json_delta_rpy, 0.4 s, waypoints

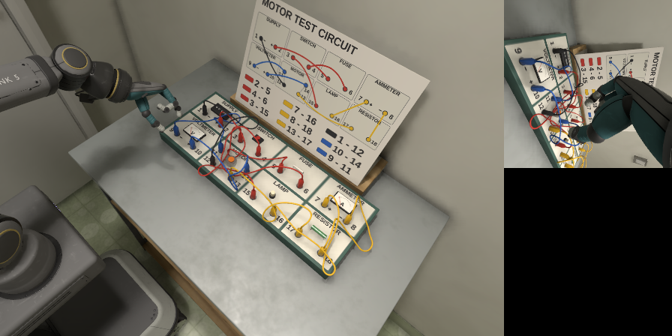R 469 -54 185, 6 -60 -80, 100 9 0, 26, tips 13 12 105, 13 66 105, 5 36 63. Base. Camera 219 -493 744, 42 33 -84, 67 -74 4

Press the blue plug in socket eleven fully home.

{"arm": {"position": {"x": -1.7, "y": -0.1, "z": -0.2}, "rotation": {"roll": 0.2, "pitch": 0.1, "yaw": -0.3}, "grip": 0.33, "thumb": {"thumb_x": 0.1, "thumb_y": -0.3, "thumb_z": 0.0}, "index": {"index_x": 0.0, "index_y": 0.1, "index_z": 0.0}, "middle": {"middle_x": 0.0, "middle_y": 0.0, "middle_z": 0.1}}, "base": {"forward": 0.0, "left": 0.7, "turn_left": 0.0}}
